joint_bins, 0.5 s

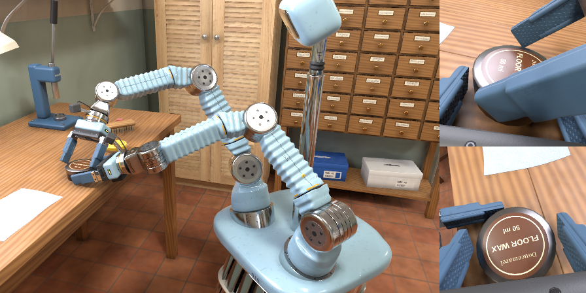R joints 25 13 21 86 9 50 125, 604 -273 48, 53 43 -73, 63 -78 0, 94. L joints 97 -65 113 91 129 30 83, 591 -265 17, 71 -63 -31, -66 -75 0, 94. Torso joints 255. Camera 745 769 522, -47 -79 -40, -86 50 2

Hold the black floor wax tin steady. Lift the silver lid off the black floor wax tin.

128 128 128 128 128 128 128 206 128 129 129 128 126 128 129 200 128
